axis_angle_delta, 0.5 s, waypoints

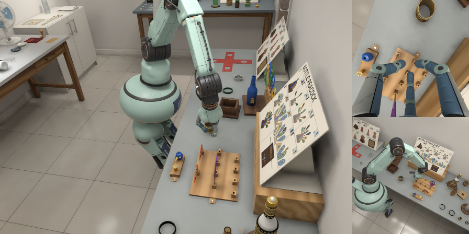R 285 -323 917, 0 21 -98, 100 1 0, 25, tips 0 -21 147, 18 10 146, -18 11 147. Base. Camera 400 -1211 1650, -23 77 -59, 97 23 -8

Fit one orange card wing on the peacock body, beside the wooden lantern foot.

position: -2.8 -4.6 -5.4; rotation: 0.99 0.10 -0.09 3.7; index: 0.0 0.0 0.0; middle: 0.0 0.0 0.0
base: 0.0 0.0 0.0
